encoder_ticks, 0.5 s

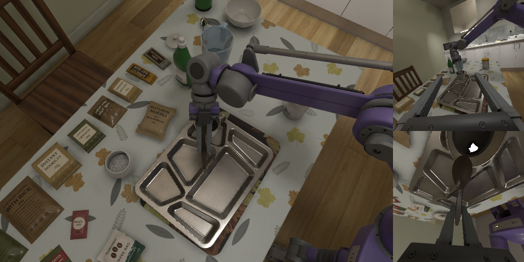R joints 16 46 111 31 106 -123, 541 -219 142, -22 56 -80, -94 -34 2, 15. L joints 21 30 135 87 101 77, 471 123 285, 18 -98 -7, -98 -17 -11, 80. Torso joints 311. Camera 468 64 904, 13 -39 -91, -94 -34 1
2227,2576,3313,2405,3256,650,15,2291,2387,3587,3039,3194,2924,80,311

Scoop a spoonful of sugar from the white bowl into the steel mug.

2212,2627,3279,2537,3138,865,0,2292,2387,3587,3039,3195,2924,80,311
